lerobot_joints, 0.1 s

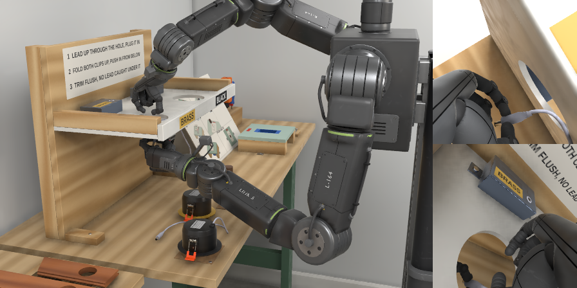R joints 118 -9 -119 72 91 -78 95, 564 69 297, -4 -11 -99, 94 -34 0, 13, tips 14 21 91, 14 58 92, 6 37 62, -9 34 56, -18 33 50. L joints 3 8 -21 107 -61 -10 166, 560 64 233, 60 -76 26, -78 -62 -2, 1, tips 14 -29 90, 18 -46 91, 5 -38 53, -8 -36 47, -18 -35 43. Torso joints 843. Base. Camera 1 1207 588, 31 -91 -28, -95 -32 -1
{"right_j1.pos": 118.5, "right_j2.pos": -8.6, "right_j3.pos": -119.3, "right_j4.pos": 72.3, "right_j5.pos": 91.0, "right_j6.pos": -78.3, "right_j7.pos": 94.6, "right_grip.pos": 17, "right_thumb_x.pos": 14.0, "right_thumb_y.pos": 21.2, "right_thumb_z.pos": 90.5, "right_index_x.pos": 14.1, "right_index_y.pos": 57.8, "right_index_z.pos": 91.5, "right_middle_x.pos": 5.6, "right_middle_y.pos": 36.6, "right_middle_z.pos": 62.4, "right_ring_x.pos": -8.6, "right_ring_y.pos": 33.7, "right_ring_z.pos": 55.6, "right_little_x.pos": -18.2, "right_little_y.pos": 33.1, "right_little_z.pos": 50.4, "left_j1.pos": 2.9, "left_j2.pos": 8.0, "left_j3.pos": -20.9, "left_j4.pos": 106.8, "left_j5.pos": -61.5, "left_j6.pos": -9.9, "left_j7.pos": 166.3, "left_grip.pos": 1, "left_thumb_x.pos": 13.8, "left_thumb_y.pos": -28.6, "left_thumb_z.pos": 90.0, "left_index_x.pos": 18.1, "left_index_y.pos": -45.9, "left_index_z.pos": 91.4, "left_middle_x.pos": 5.2, "left_middle_y.pos": -37.6, "left_middle_z.pos": 52.9, "left_ring_x.pos": -8.3, "left_ring_y.pos": -36.0, "left_ring_z.pos": 47.2, "left_little_x.pos": -18.3, "left_little_y.pos": -34.7, "left_little_z.pos": 42.9, "t1.pos": 842.9, "forward.pos": 0.0, "left.pos": 0.0, "turn_left.pos": 0.0}

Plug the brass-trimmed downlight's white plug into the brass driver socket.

{"right_j1.pos": 118.5, "right_j2.pos": -8.6, "right_j3.pos": -119.3, "right_j4.pos": 72.4, "right_j5.pos": 91.0, "right_j6.pos": -78.3, "right_j7.pos": 94.7, "right_grip.pos": 17, "right_thumb_x.pos": 14.0, "right_thumb_y.pos": 21.1, "right_thumb_z.pos": 90.5, "right_index_x.pos": 14.0, "right_index_y.pos": 57.2, "right_index_z.pos": 91.4, "right_middle_x.pos": 5.5, "right_middle_y.pos": 36.0, "right_middle_z.pos": 62.5, "right_ring_x.pos": -8.7, "right_ring_y.pos": 33.8, "right_ring_z.pos": 54.8, "right_little_x.pos": -17.6, "right_little_y.pos": 33.2, "right_little_z.pos": 49.6, "left_j1.pos": 5.4, "left_j2.pos": 9.1, "left_j3.pos": -21.4, "left_j4.pos": 109.6, "left_j5.pos": -53.0, "left_j6.pos": -14.3, "left_j7.pos": 161.1, "left_grip.pos": 0, "left_thumb_x.pos": 16.2, "left_thumb_y.pos": -36.2, "left_thumb_z.pos": 86.8, "left_index_x.pos": 17.4, "left_index_y.pos": -38.5, "left_index_z.pos": 87.4, "left_middle_x.pos": 5.2, "left_middle_y.pos": -37.1, "left_middle_z.pos": 53.1, "left_ring_x.pos": -8.5, "left_ring_y.pos": -36.0, "left_ring_z.pos": 47.2, "left_little_x.pos": -17.7, "left_little_y.pos": -33.9, "left_little_z.pos": 43.5, "t1.pos": 843.1, "forward.pos": 0.1, "left.pos": 0.0, "turn_left.pos": 0.0}
